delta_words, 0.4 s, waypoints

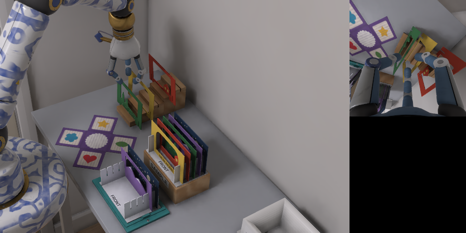R -105 964 1309, 6 100 2, 85 -6 52, 35, tips 0 -25 147, 22 13 147, -22 13 146. Base. Camera 1888, 2 65 76, 100 -4 0

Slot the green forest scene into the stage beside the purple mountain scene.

R right 1 down 31 near 1 tipaway 0 close 16t500509500i492496500m507496500 B500500500
